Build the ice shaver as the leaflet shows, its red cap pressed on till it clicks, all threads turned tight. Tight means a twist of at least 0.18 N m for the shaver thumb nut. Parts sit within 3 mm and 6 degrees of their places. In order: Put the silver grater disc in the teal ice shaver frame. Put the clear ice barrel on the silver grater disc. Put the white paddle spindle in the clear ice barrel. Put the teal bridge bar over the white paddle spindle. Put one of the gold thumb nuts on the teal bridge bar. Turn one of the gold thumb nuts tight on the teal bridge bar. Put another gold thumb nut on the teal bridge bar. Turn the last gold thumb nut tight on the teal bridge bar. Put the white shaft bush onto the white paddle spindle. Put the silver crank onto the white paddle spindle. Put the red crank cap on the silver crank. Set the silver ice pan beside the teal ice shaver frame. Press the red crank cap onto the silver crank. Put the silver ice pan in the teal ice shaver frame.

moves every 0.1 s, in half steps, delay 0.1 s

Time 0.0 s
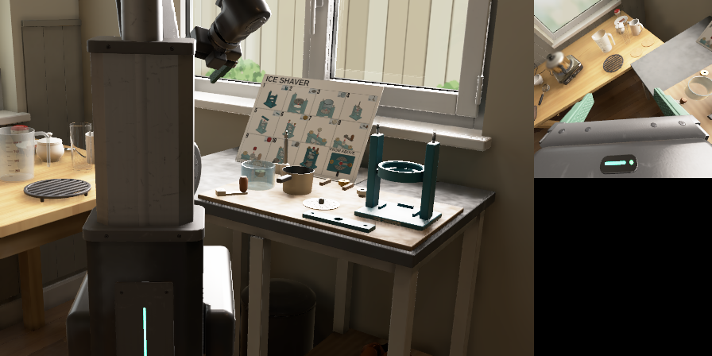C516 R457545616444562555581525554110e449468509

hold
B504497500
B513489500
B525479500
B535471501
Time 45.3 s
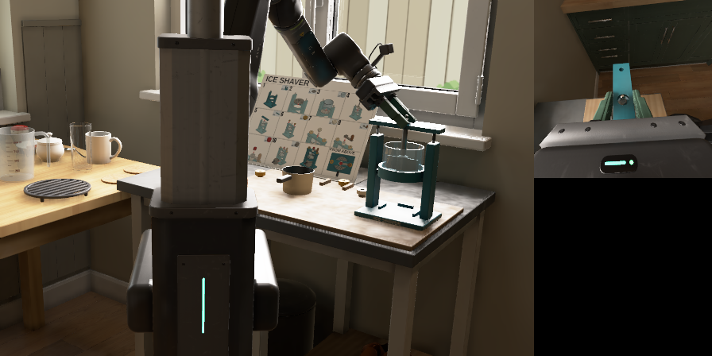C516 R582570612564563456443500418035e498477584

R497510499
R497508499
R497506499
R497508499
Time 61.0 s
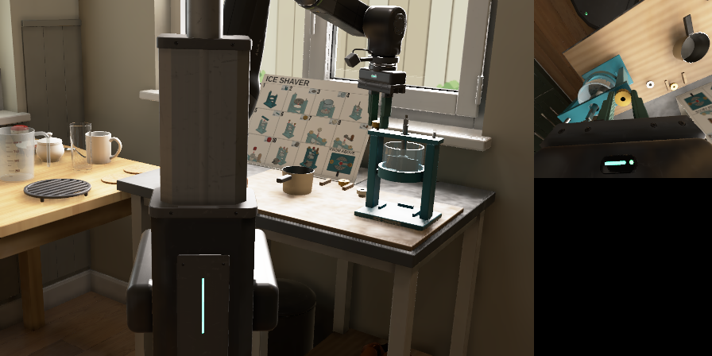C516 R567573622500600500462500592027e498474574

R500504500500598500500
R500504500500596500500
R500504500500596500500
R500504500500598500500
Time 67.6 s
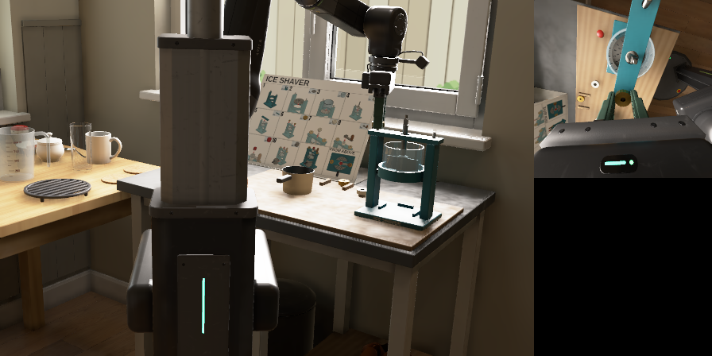C516 R567574622500600500453500412027e499474575

R498498501500610500500
R498498501500610500500
R499498503500610500500
R499498503500608500500
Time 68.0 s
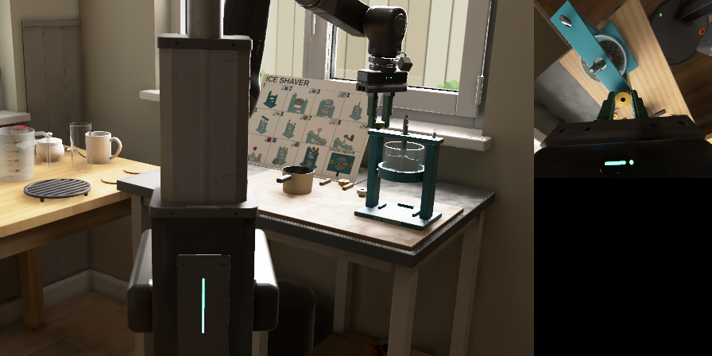C516 R567574622500600500403500474027e499474574

R499498503500608500500
R499498503500610500500
R499498503500610500500
R501498502500608500500
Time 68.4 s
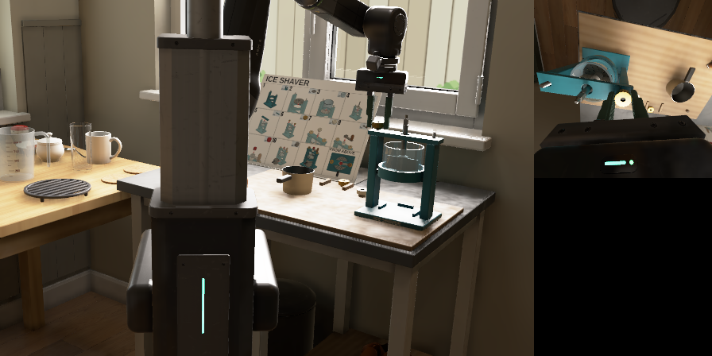C516 R566574622500600500415500552027e499474574

R501498502500608500500
R501498502500610500500
R501498502499610498500
R501498502499610498500
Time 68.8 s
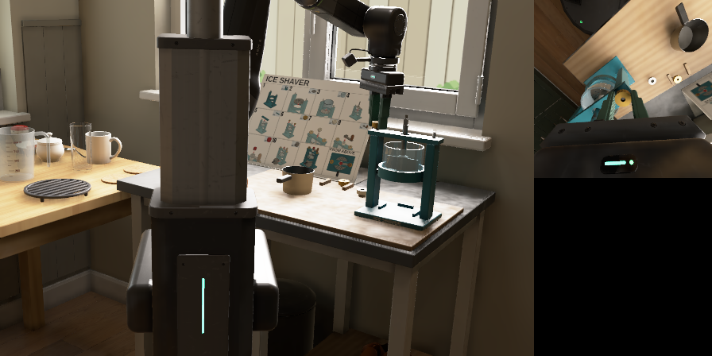C516 R566574622500600500479500598027e499474574

R501498502499610498500
R503498501499610498500
R502498499499608498500
R502498499499608498500
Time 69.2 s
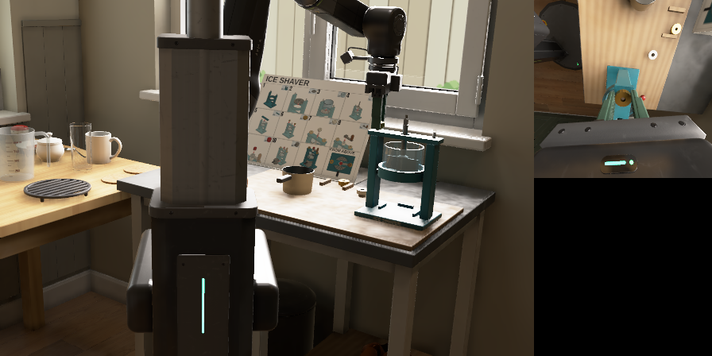C516 R566574623500600500556500583027e498474574

R502498499500610500500
R502498499500610500500
R502498499499608498500
R499498498497608499500
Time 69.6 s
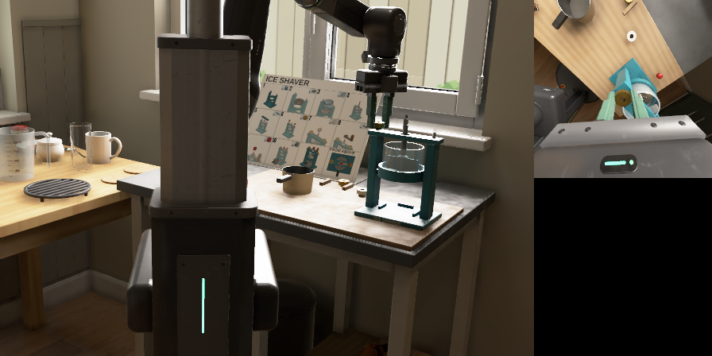C516 R567574623500600500599500516027e499474575

R499498498500610500500
R499498498500602500510
R499498498500564500500
R499496498499524498500
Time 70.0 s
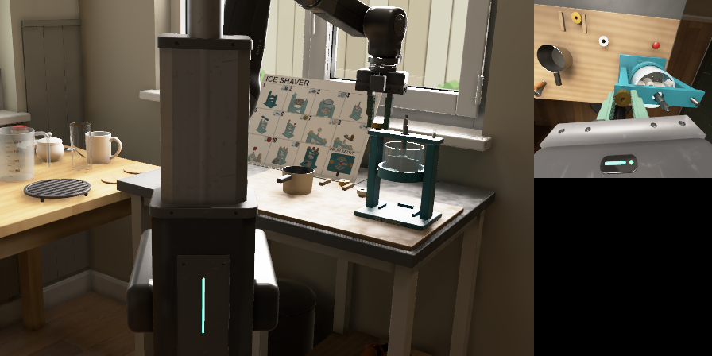C516 R567574623500600500587500451031e499474575

hold
R497498499500500500500
R497500499
hold
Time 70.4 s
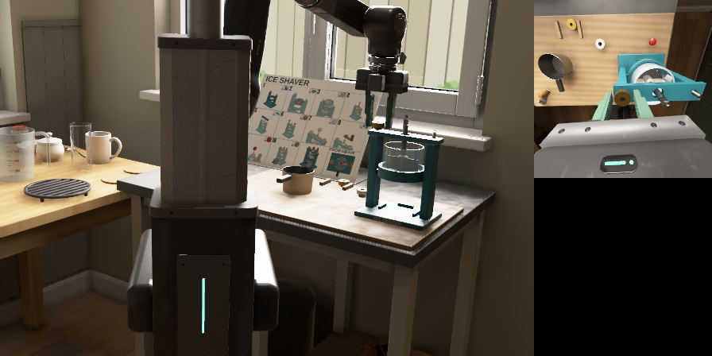C516 R567574622500600500586500449037e499474575

hold
hold
R497498499500456500500
R497498499500410500500
R497498499500392500500
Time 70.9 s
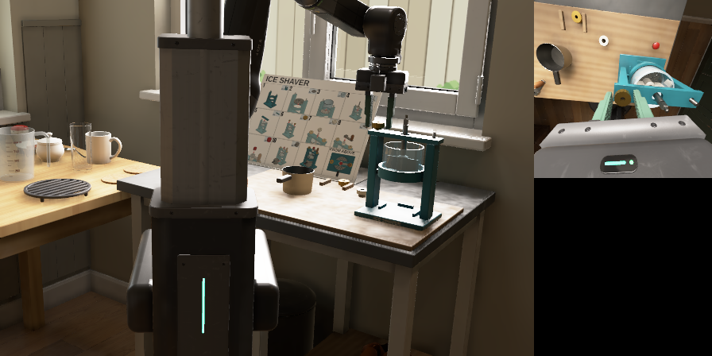C516 R567574622500600500598500479037e498474575

R497498499500390500500
R498500501500390500500
R500500500500390500500
R499498498500390500500
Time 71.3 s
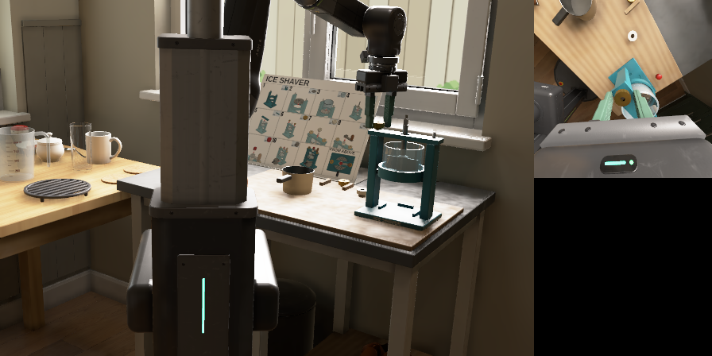C516 R567574623500600500588500548037e498474575

R497498499500390500500
R497498499501392502500
R497500499501392502500
R499500498500390500500
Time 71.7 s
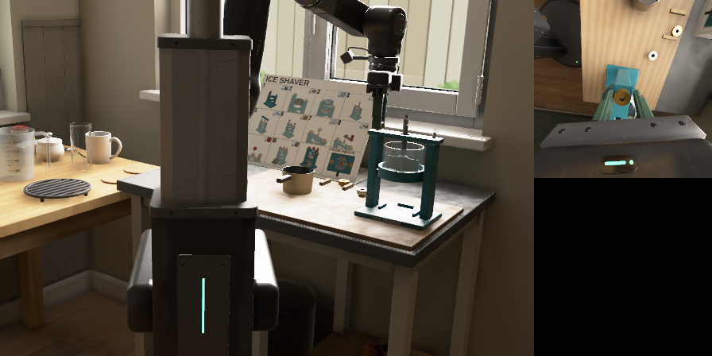C516 R567574623500600500516500599037e499475575

R497498499500390500500
R497498499500390500500
R497498499500390500500
R497498499500392500500
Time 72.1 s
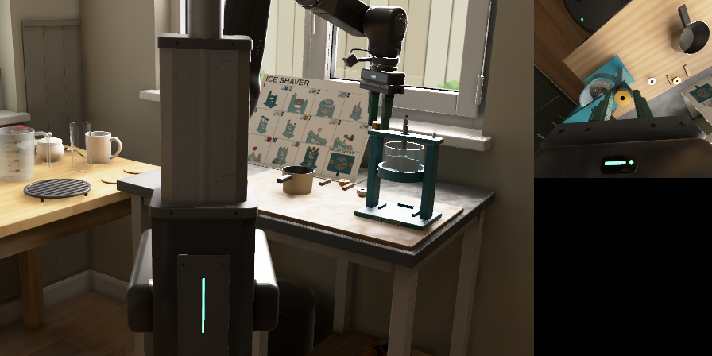C516 R567574623500600500439500579037e499474575

R497498499500392500500
R497500499500390500500
R497500499500390500500
R499498498500390500500
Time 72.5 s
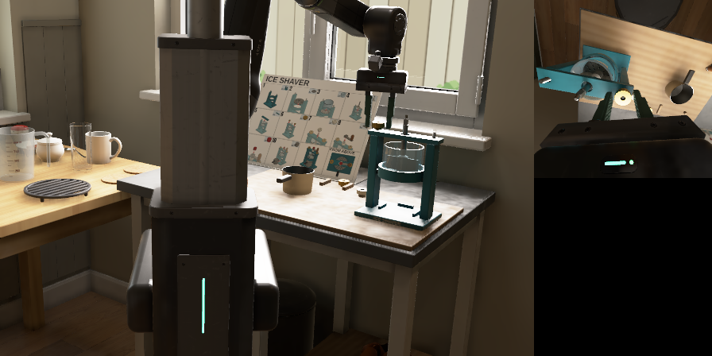C516 R567574623500600500400500510037e499474575

R499498498500390500500
R497498499501392502500
R497500499501392502500
R499500498502390499500
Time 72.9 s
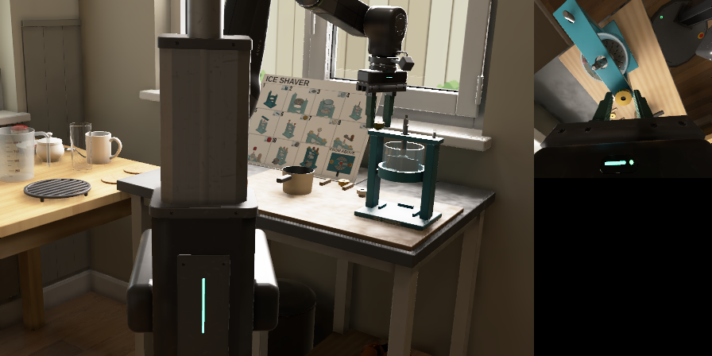C516 R567574622499600500424499435037e499475575

R500498500502390499500
R497498499500390500500
R497498499500390500500
R497498499500392500500
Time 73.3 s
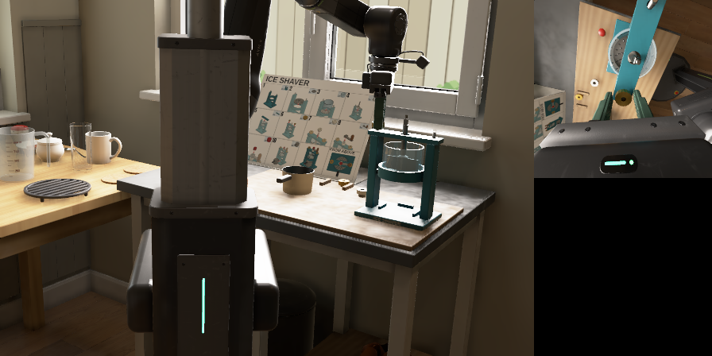C516 R567574622500600499496499400037e499475575

R497498499502398499463
R497500499502436499500
R499500498500478500500
hold
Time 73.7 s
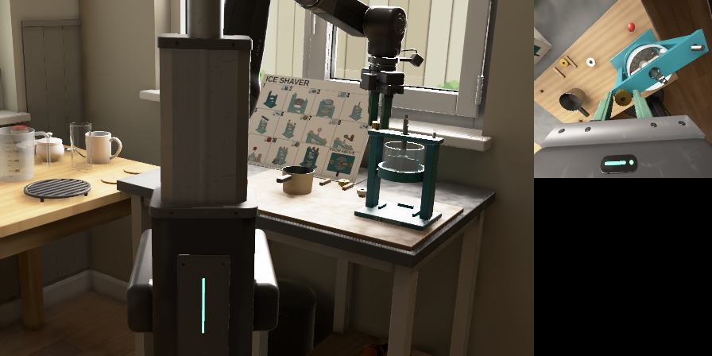C516 R567574622500600500543500410028e499474575

R498498501500500500500
hold
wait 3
R498498501500546500500
R498498501500590500500
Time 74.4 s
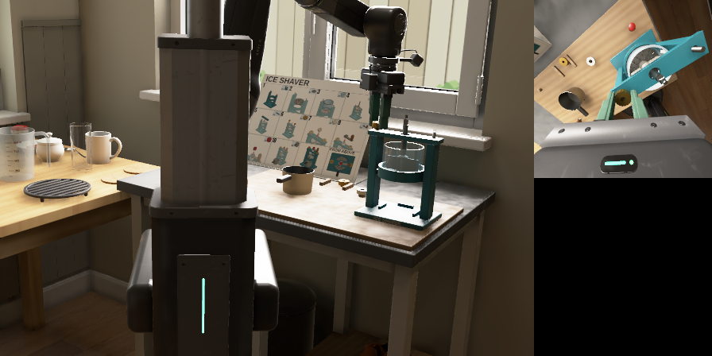C516 R567574622500600500532500405028e499475575

R498498501499608498500
R498498501499612498500
R498498501500612500500
R498498501500612500500
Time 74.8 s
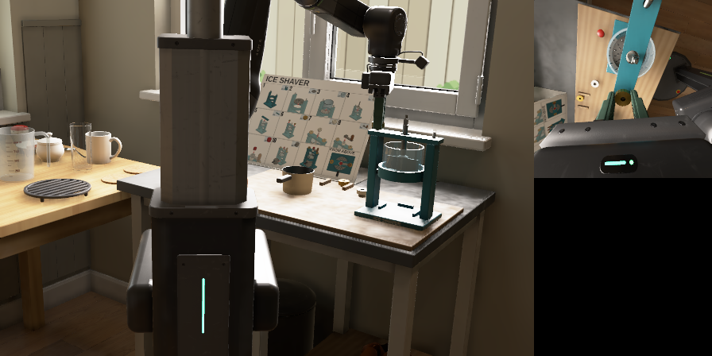C516 R567574622500600500454500411028e499474575

R498498501500612500500
R498498501500610500500
R498498501500610500500
R498498501500612500500
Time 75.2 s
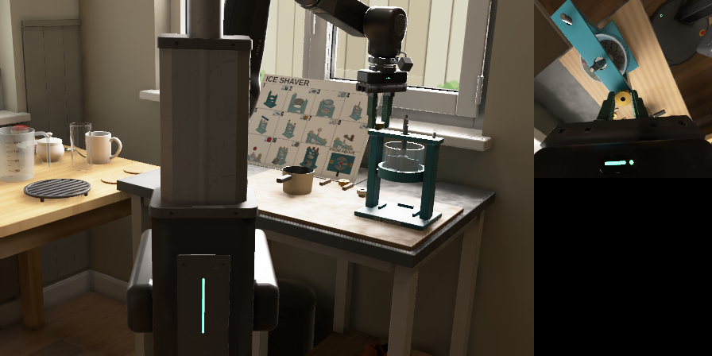C516 R567574622500600500404500472027e499474574

R498498501500612500500
R499498503500612500500
R499498503500610500500
R501498502500610500500
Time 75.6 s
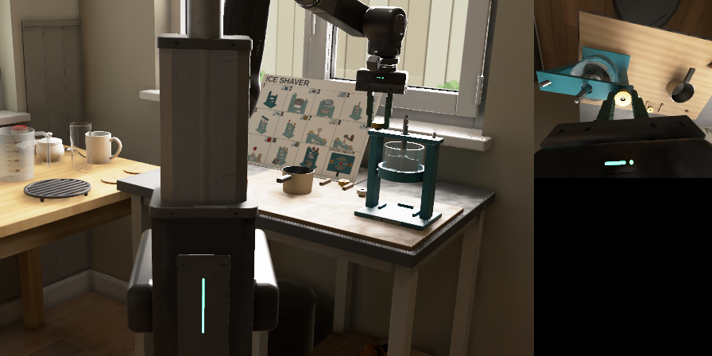C516 R567574622500600500409500542027e499474574

R501498502500612500500
R501498502500612500500
R501498502499612498500
R501498502499612498500
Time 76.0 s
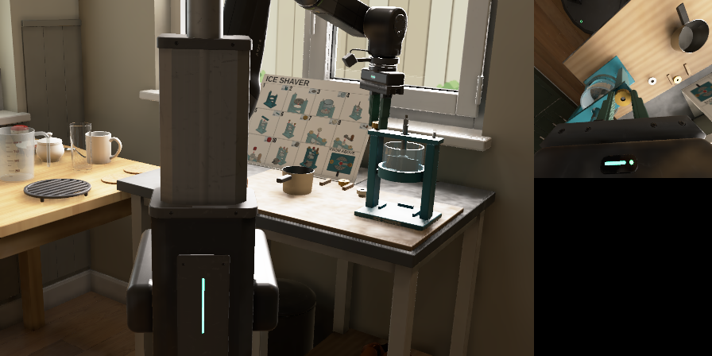C516 R567574622499600500468500595027e499475575

R500498500499610498500
R500498500499610498500
R500498500499612498500
R500498500500612500500
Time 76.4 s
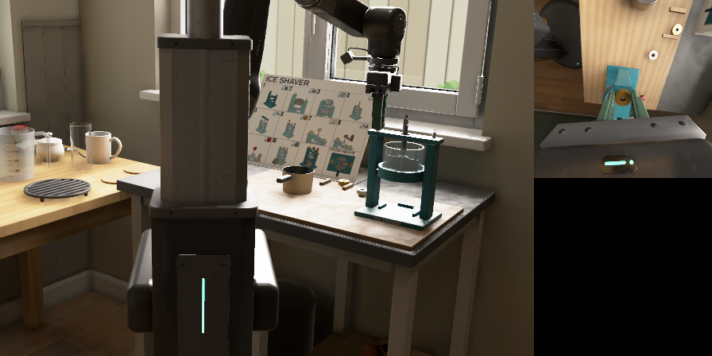C516 R567574622500600500556500583027e499474575

R500496500500612500500
R500496500499612498500
R500496500499610498500
R500496500500610500500
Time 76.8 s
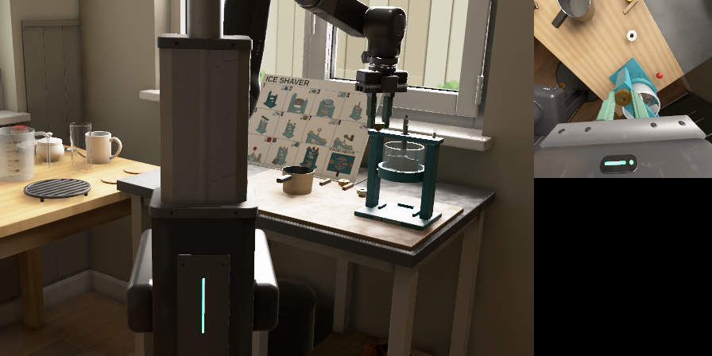C516 R567574622500600500599500517027e499475575

R500496500500610500500
R500496500499604498510
R500496500499566498500
R500496500502526499500
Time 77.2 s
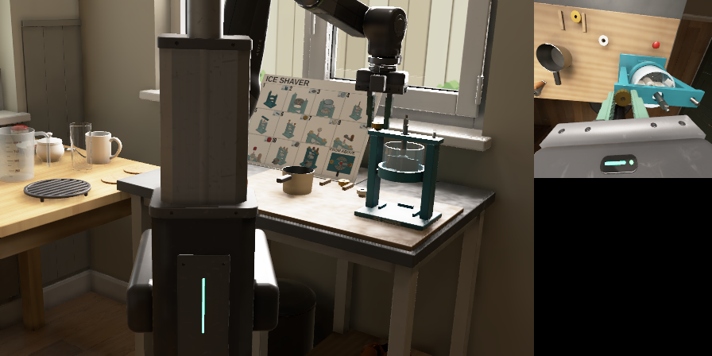C516 R567574623500600499587500451031e499475575

hold
hold
hold
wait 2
R497500499500454500500
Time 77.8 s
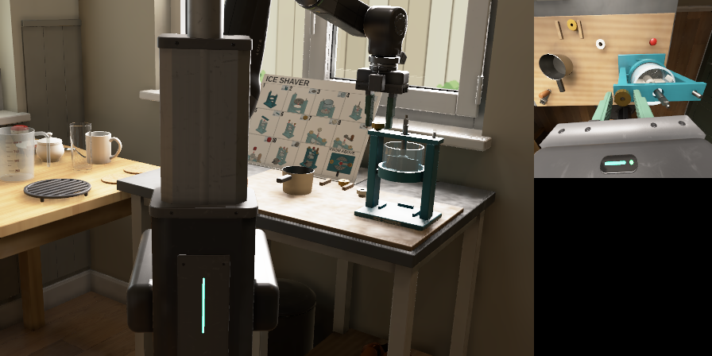C516 R567574623500600500586500449037e499474575

R497500499500410500500
R497498499500392500500
R497498499500390500500
R497498499500390500500
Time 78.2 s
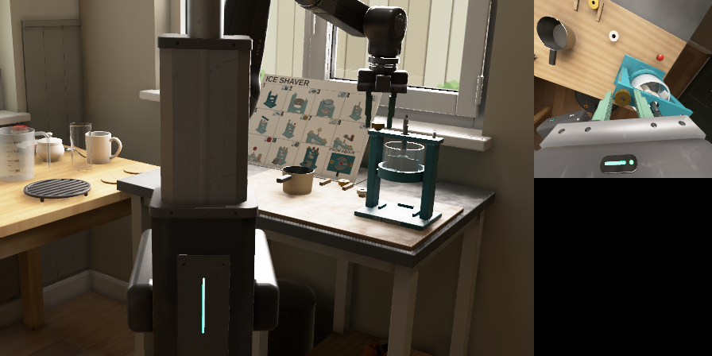C516 R567574623500600500600500509037e499474575

R497500499500392500500
R499498498500392500500
R499498498500390500500
R497498499500390500500
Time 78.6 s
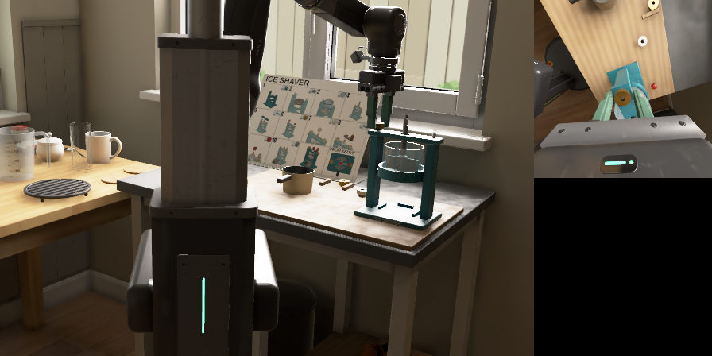C516 R567574623500600500562500578037e499474575

R497500499500390500500
R497500499500390500500
R499498498501390502500
R497498499501392502500
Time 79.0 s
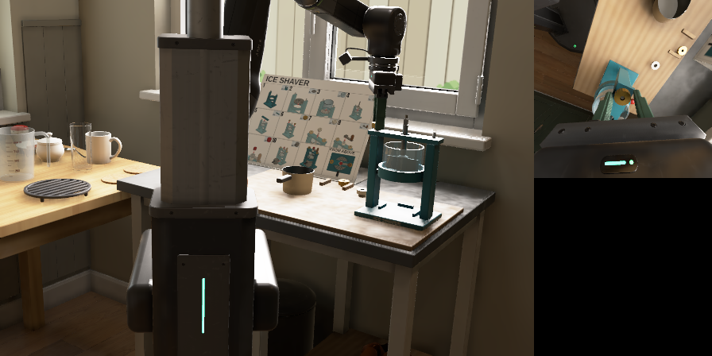C516 R567574623500600500485500599037e499474575

R497498499500392500500
R497498499502390499500
R497498499502390499500
R497500499500390500500
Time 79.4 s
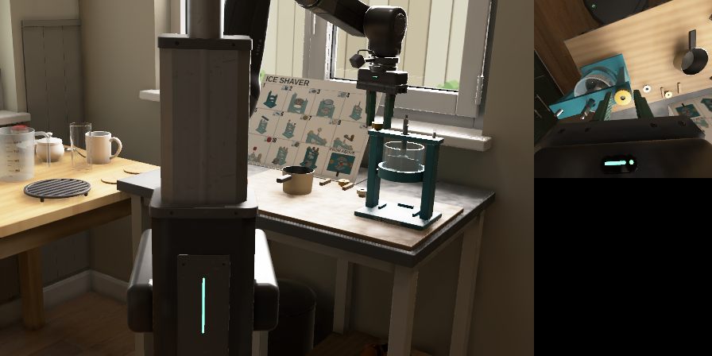C516 R567574622500600501418499557037e499474574

R498500501500390500500
R500498500500392500500
R499498498500392500500
R497498499500390500500
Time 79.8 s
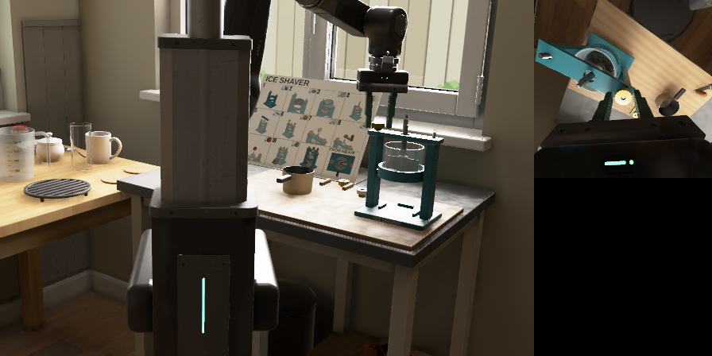C516 R567574623499600500402499480037e499475575

R497498499500390500500
R497498499502390499500
R497500499502390499500
R497500499500392500500
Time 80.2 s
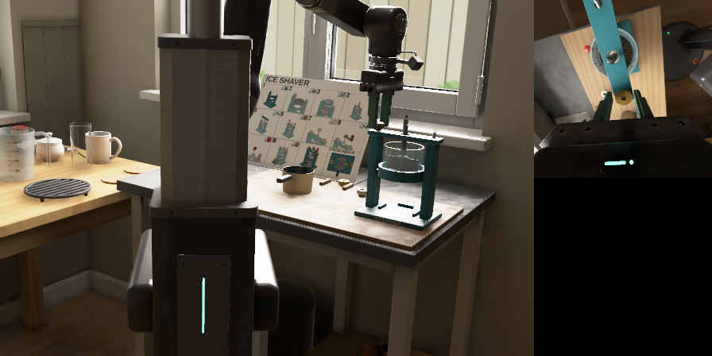C516 R567574623500600500448500415037e499474575

R497498499500392500500
R499498498500390500500
R499498498502398499462
R497500499500436500500
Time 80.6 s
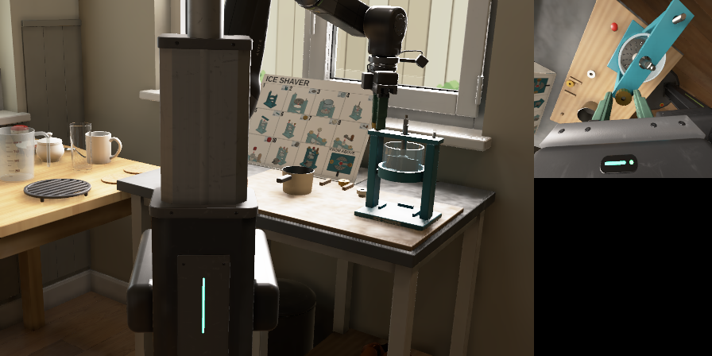C516 R567574623500600499516499401037e499475575

R497498499500476500500
hold
hold
hold
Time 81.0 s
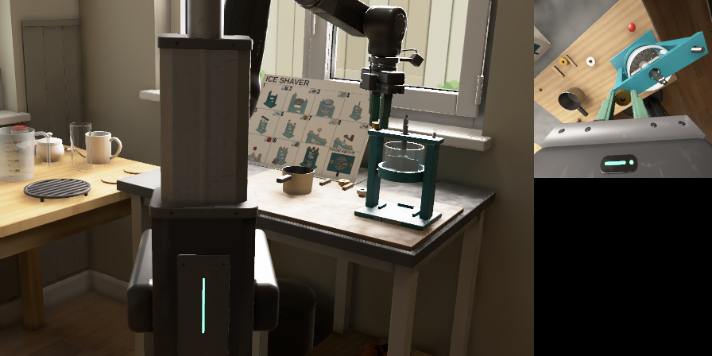C516 R567574622500600500543500410028e499475575

hold
R497500499500546500500
R497500499500592500500
R497498499500608500500
R498498501500608500500
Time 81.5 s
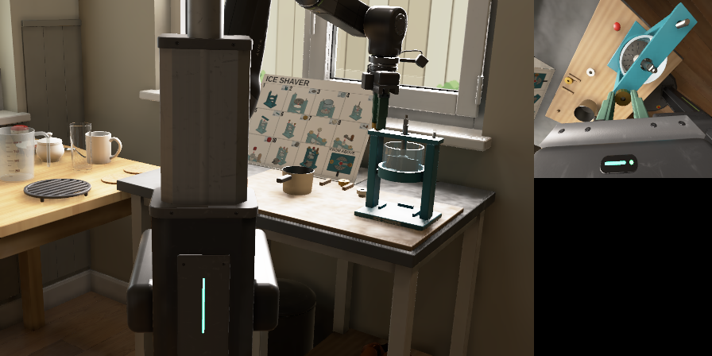C516 R567574622500600500492500400028e499474575

R498498501500610500500
R498498501500610500500
R498498501500610500500
R498498501500610500500
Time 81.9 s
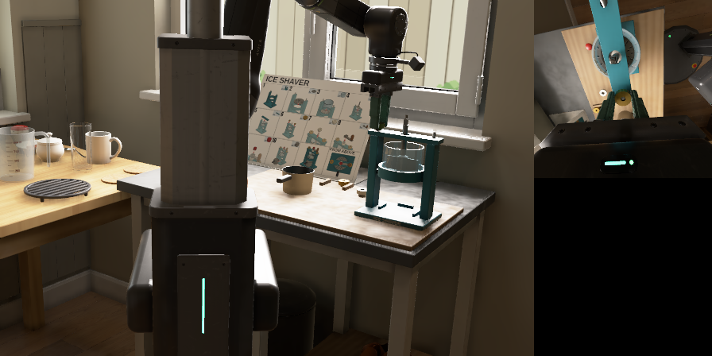C516 R567574622500600500429500430028e499474575

R499498503500608500500
R499498503498608501500
R499498503498610501500
R499498503500610500500
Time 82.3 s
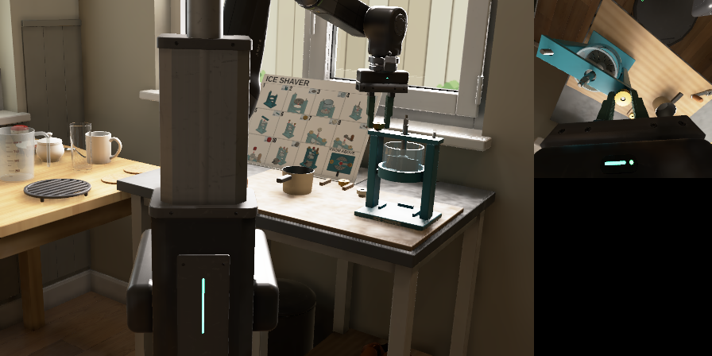C516 R567574622499600500401500514028e499474575

R499498503500610500500
R501498502499610498500
R501498502499610498500
R501498502499608498500
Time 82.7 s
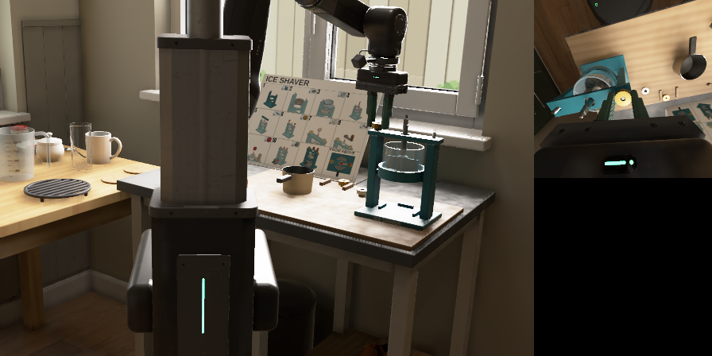C516 R566574622499600500442500582028e499474575

R501498502499608498500
R501498502499610498500
R501498502499610498500
R503498501499610498500
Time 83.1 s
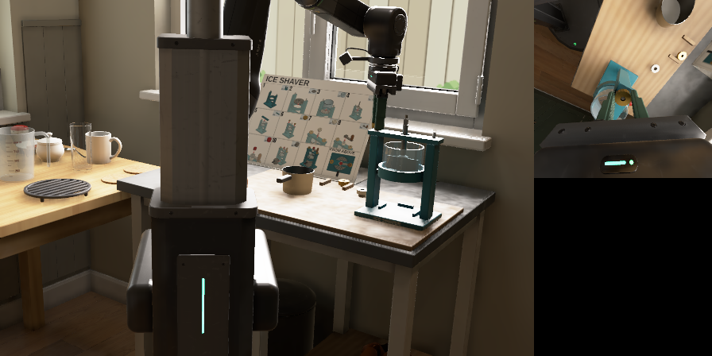C516 R566574622499600500519500598028e499474575

R502498499499610498500
R502498499499610498500
R502498499497608499500
R502498499497608499500
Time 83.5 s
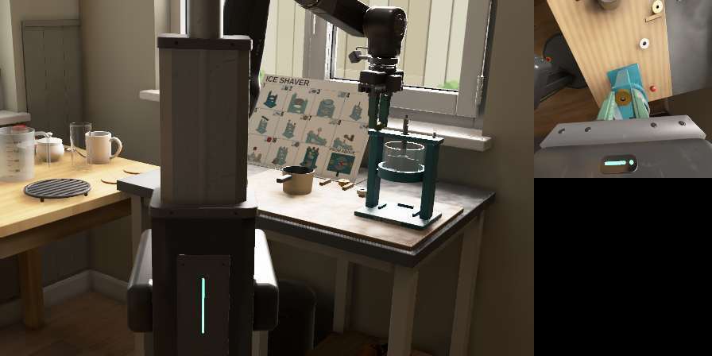C516 R567574623500600500584500554028e499474575

R500498500499610498500
R499498498499610498500
R499498498499610498500
R499498498499602498510
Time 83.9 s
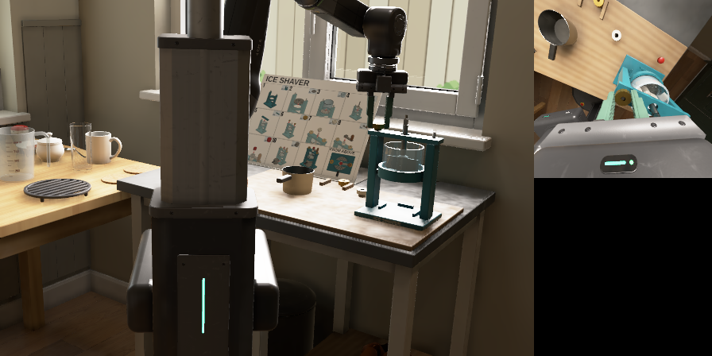C516 R567574623500600500597500475028e499474575

R499496498500564500509
R499496498500524500500
hold
hold
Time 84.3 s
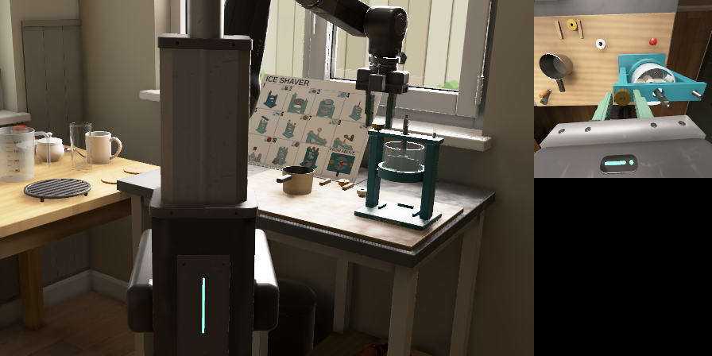C516 R567574622500600500586500448037e499474575

hold
R497500499
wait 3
R497498499500454500500
R497498499500408500500
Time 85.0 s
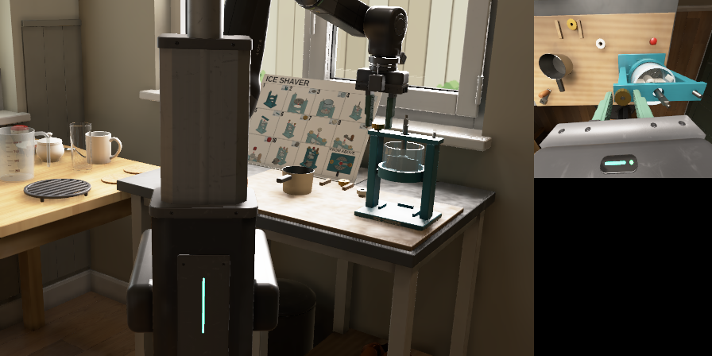C516 R567574622500600500592500460037e499474575

R498498501500390500500
R498500501500388500500
R499500498500388500500
R499498498502388499500
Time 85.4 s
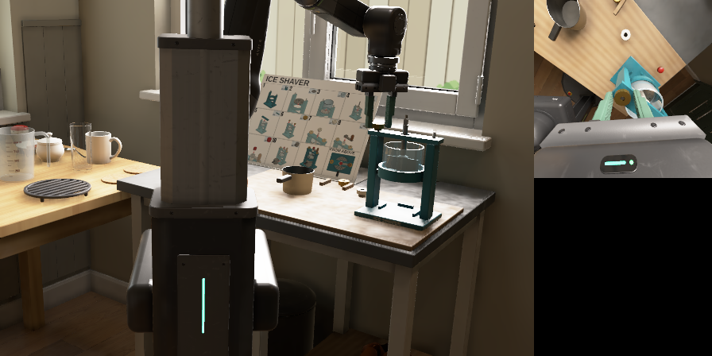C516 R567574623500600500591500540037e499475575

R497498499502388499500
R497498499500388500500
R497498499500388500500
R499500498500388500500
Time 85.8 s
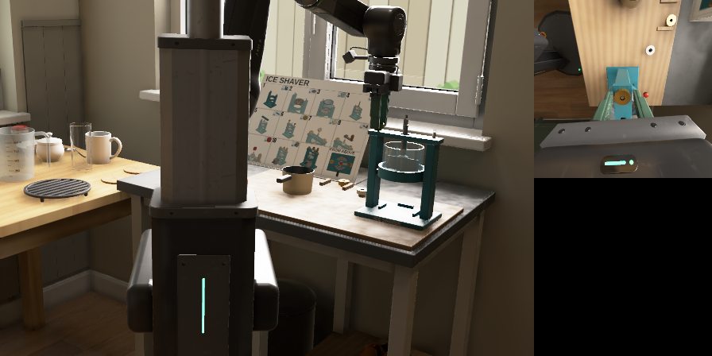C516 R567574623500600500532500595037e498474574

R497500499500388500500
R497498499500388500500
R497498499500388500500
R497498499500388500500
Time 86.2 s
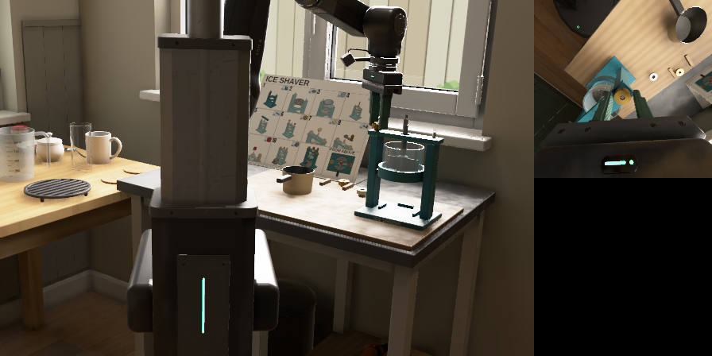C516 R567574623500600500451500587037e499474574

R497498499500388500500
R497498499500388500500
R499500498500388500500
R499500498500388500500
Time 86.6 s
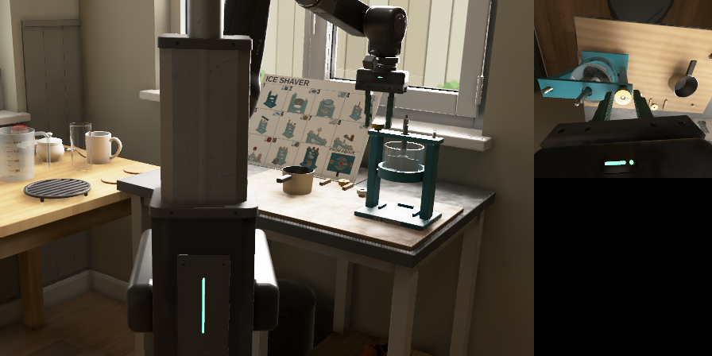C516 R567574623500600500405500533037e499474574

R497498499500388500500
R497498499500388500500
R497498499500388500500
R498500501500388500500
